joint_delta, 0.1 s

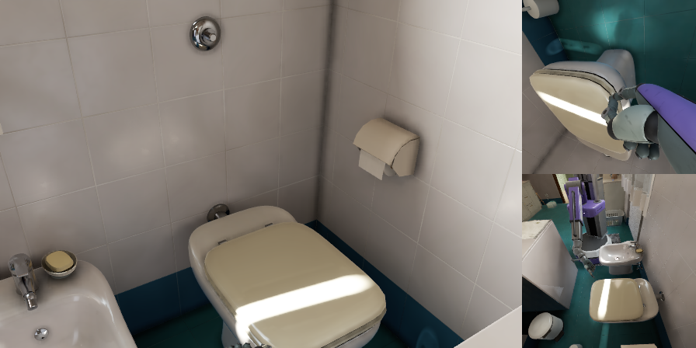R joints -28 55 137 92 -36 65, 584 436 450, 34 92 17, 7 16 -99, 0, tips 32 78 94, 29 110 116, 5 29 74, -8 26 69, -19 29 64. Torso joints 383. Camera 538 -154 1115, 7 86 -50, 100 -8 0

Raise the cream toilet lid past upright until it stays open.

R498497500508505500500t500500500m500500500r500500500l501500500
